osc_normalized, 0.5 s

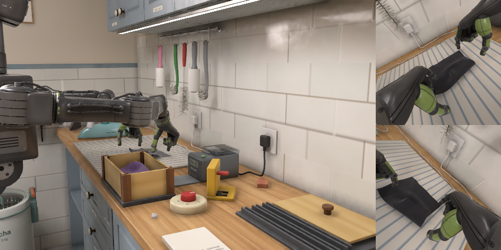R 609 55 54, -19 20 -96, 95 30 -12, 50, tips 15 3 124, 15 92 125, 6 44 75, -10 40 66, -21 39 59. L 544 220 57, -15 -22 -96, -98 13 12, 50, tips 15 -2 125, 15 -91 125, 6 -44 74, -10 -40 66, -22 -39 59. Base. Camera -101 -1233 406, 54 83 -17, 84 -55 -1

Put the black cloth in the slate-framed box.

[-0.003, 0.047, 0.047, 0.000, -0.042, -0.183, 0.20, 0.000, 0.043, -0.001, 0.000, -0.053, 0.004, 0.006, 0.000, -0.002, 0.000, 0.000, 0.008, -0.003, -0.006, -0.003, 0.098, -0.002, 0.038, -0.011, -0.038, 0.028, 0.14, 0.001, -0.039, -0.001, 0.000, 0.024, -0.003, 0.001, -0.001, 0.009, 0.000, 0.000, 0.005, 0.002, 0.000, 0.004, 0.000, 0.000, 0.000]
